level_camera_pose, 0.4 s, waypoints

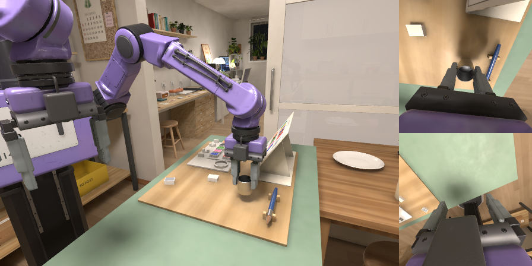R -209 141 299, 0 100 0, -68 0 -73, 94. L 106 303 495, 0 100 -1, 87 -1 -49, 39. Base. Camera 371, -2 31 95, 100 5 0
R448535325500600500432500427094 L526576374500600499587499451039 B500500500

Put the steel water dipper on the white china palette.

L518573409500600499591500460032
